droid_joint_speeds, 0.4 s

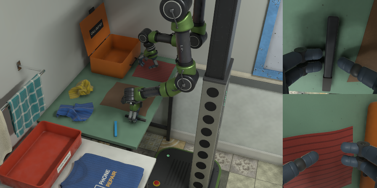R joints 9 -10 94 -4 -108 -10, 381 -270 87, 27 0 -96, 96 1 27, 33, tips 0 -26 129, 12 25 131, -12 25 130. L joints 0 -18 83 43 -71 73, 296 149 0, 0 0 -100, 0 -100 0, 22, tips 0 20 129, 12 -19 130, -12 -19 131. Torso joints 829. Base. Camera -278 1647 1401, 27 -75 -60, -94 -34 1

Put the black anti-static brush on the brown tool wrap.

[0.00, 0.00, 0.00, 0.00, 0.00, 0.00, 0.73, 0.000, 0.000, 0.000, 0.000, 0.000, 0.000, 0.000, 0.000, 0.000, 0.00, 0.00, 0.00, 0.00, 0.00, 0.00, 0.92, 0.000, -0.011, 0.002, 0.000, 0.014, 0.002, 0.000, 0.014, 0.000, 0.000, 0.000, 0.000, 0.000]
